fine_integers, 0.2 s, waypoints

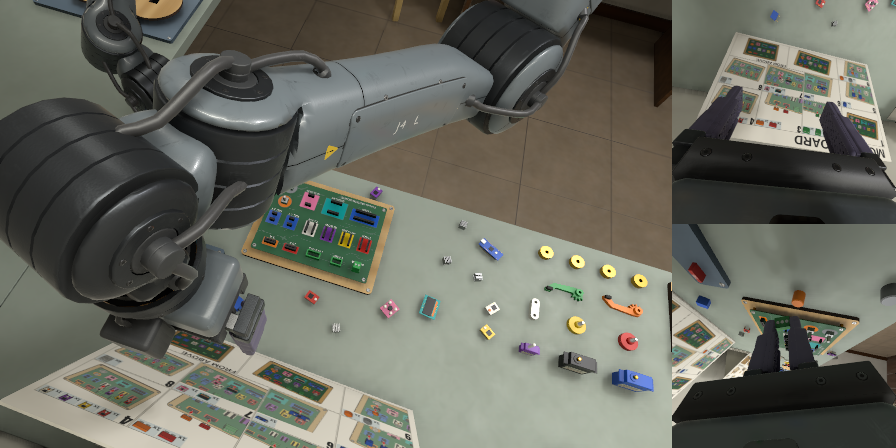R 269 -166 61, 22 60 -77, -93 -10 -34, 16. L 534 -54 325, 0 0 -100, 0 100 0, 94. Base. Camera 595 62 703, -45 -6 -89, -29 95 8
26886,-16614,6083,-19321,15489,2870,1592,53387,-5414,32502,1,-31410,7,9400,0,0,0

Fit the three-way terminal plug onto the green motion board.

27645,-12577,6713,-21388,12880,-526,8,53366,-5398,32479,-2,-31412,-5,9400,32,-46,0
